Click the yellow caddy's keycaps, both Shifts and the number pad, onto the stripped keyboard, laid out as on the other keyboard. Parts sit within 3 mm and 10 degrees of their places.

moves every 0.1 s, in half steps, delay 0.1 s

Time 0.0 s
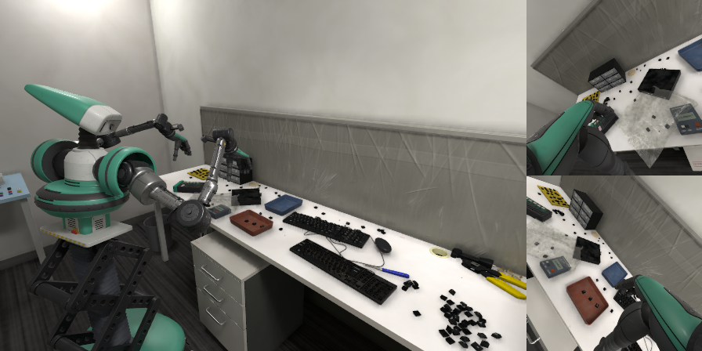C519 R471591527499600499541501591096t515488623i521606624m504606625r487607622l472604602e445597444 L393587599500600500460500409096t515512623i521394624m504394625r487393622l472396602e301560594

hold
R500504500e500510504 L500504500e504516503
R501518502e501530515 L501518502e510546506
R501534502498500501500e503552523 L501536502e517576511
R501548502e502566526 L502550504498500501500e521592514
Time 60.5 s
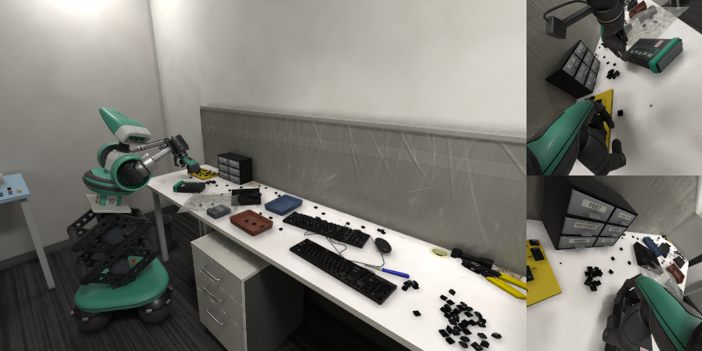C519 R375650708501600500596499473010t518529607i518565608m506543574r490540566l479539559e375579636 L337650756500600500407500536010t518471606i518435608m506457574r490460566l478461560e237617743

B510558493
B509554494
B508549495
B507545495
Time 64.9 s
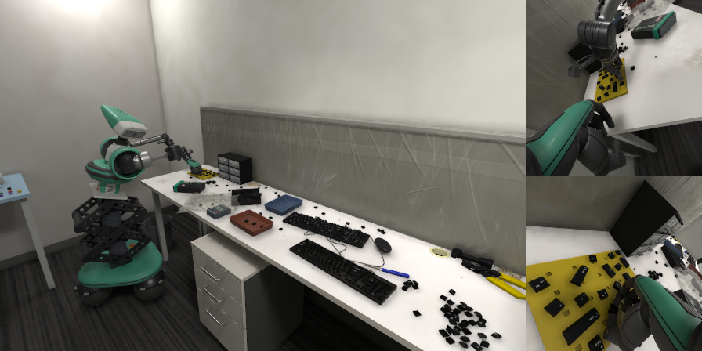C519 R367670758500600499596500471006t518531607i519560608m507543574r490540566l479539559e354604682 L318650798500600500408500540010t518471606i518435608m506457574r490460566l478461560e218617790

Rt500502498i500498498m500500498r500500498l500500499
Ri500497498m500500497r500500497l501500497
Rt500504499m500500497
Rt500503499i501496499m500500497r500500497
Rm500500497r500500497l500500498
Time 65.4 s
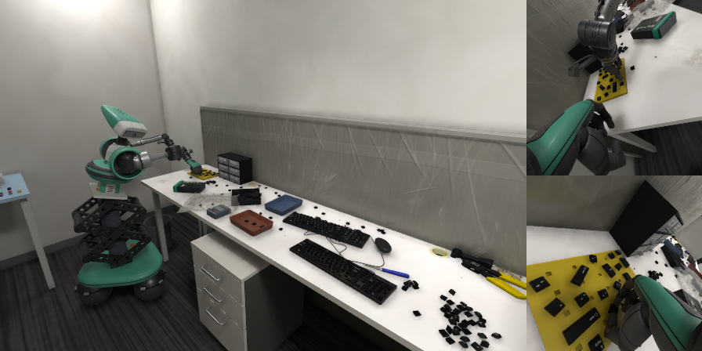C519 R367670758500600499596500471004t518532606i518559607m507543571r490540564l479539557e354604682 L318650798500600500408500540010t518471606i518435608m506457574r490460566l478461560e218617790

Rm500500497l500500498
Rm500500497r500500497l500500498
R500498500m500500497l501501498
R500486500e503506496
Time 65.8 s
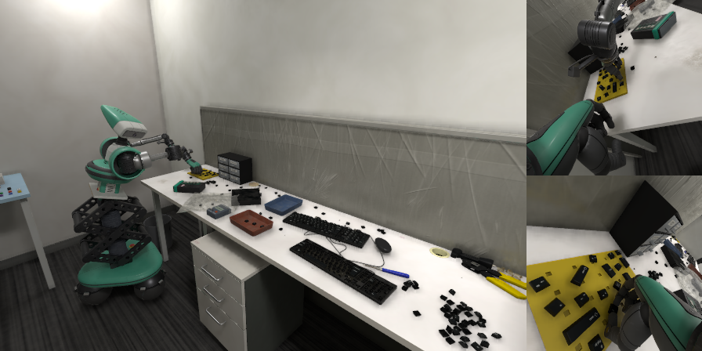C519 R367669758500600499596500471003t518533606i519559608m507544568r490540561l479539555e354604682 L318650798500600500408500540010t518471606i518435608m506457574r490460566l478461560e218617790

R501472497m500501498r500501498l500501498e504504495 L502500499
R505462488500504500500e510486488 L513500491
R511460474500508500500e518476477 L530500480500498500500
R529466442500516500500r499501499l500501499e536476457 L560502463500496500500
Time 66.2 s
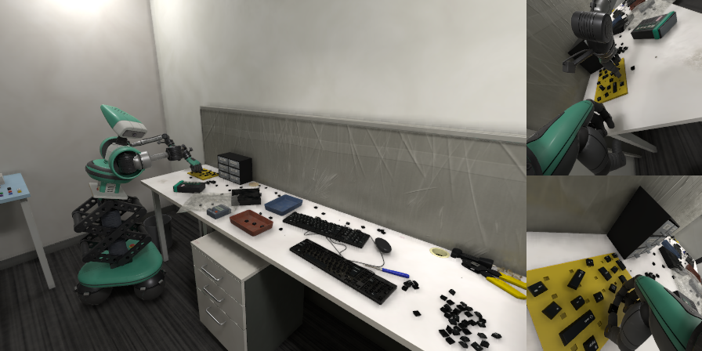C519 R367666758500600499596500471004t518533606i519559608m507544565r490541559l479540553e355603681 L318650798500600500408500540010t518471606i518435608m506457574r490460566l478461560e218617790

R546472414500522500500e549480434 L587504446500494500500
R558476394500528500500e553476419 L606508435500494500500
R561474386500532500500e542450416 L614508428500492500500
R559476382500534500500e532440414 L616514427
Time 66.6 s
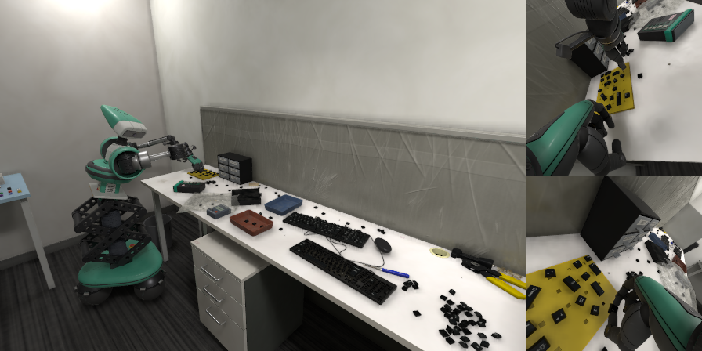C519 R376658741500600500590500457004t518533606i519559608m507545565r490542557l478541552e364598668 L335652788500600500407500536010t518471606i518435608m506457574r490460566l478461560e233622792

R561476381501534502500e526448410 L617518429501494497500
R561480381499532503500e520458411 L615524430501494497500
R562482380498534501500e515470411 L612528429502494499500
R562486380498534501500e514488412 L606534435502494499500
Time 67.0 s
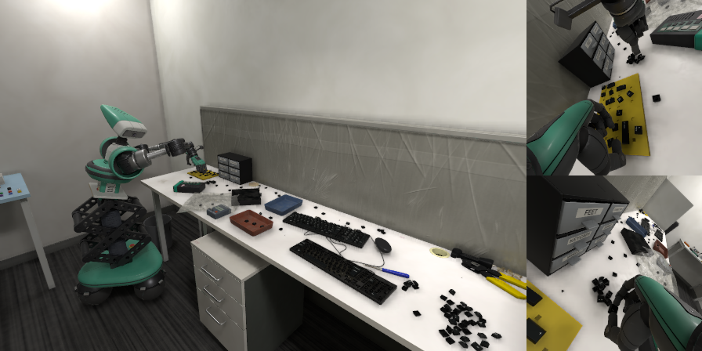C519 R387654720500600501579500439004t518533606i519559608m507545565r490542557l478541552e370587649 L357655775500600499405500533010t518471606i518435608m506457574r490460566l478461560e256625788

R562488380498534501500e511500411 L594536443501494497500
R562492380498534501500e505504410 L567530459501496497500
R562492383500532500500e500506417 L539522475
R556492390500530500500e495506424 L518510491501498497500
